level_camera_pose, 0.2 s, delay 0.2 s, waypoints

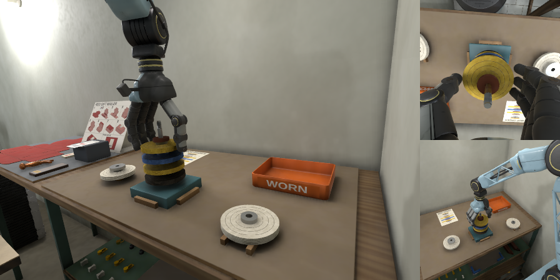R -142 122 566, 0 100 0, -83 0 55, 111, tips 0 -73 176, 30 58 178, 0 61 178, -30 59 178. Base. Camera 278, -2 22 98, 100 7 0
R465531392500600500417500555111t500500500i500500500m500500500r500500500 B500500500

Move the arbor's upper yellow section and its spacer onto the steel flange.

R465528391500600500416500555090t500533499i500484499m500479499r500484499
